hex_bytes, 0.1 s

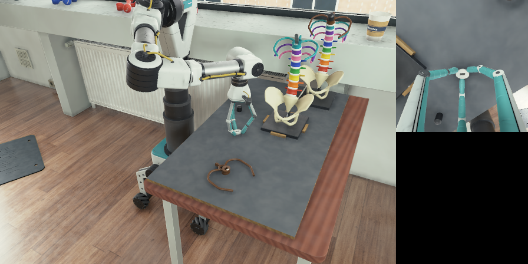R 129 687 1033, 0 100 0, -98 0 22, 27, tips 0 -18 200, 18 10 199, -17 10 199. Base. Camera 1451, -2 55 83, 100 4 0

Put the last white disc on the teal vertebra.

7FD8007C6800800800EF1800800800800800800800800800800800800
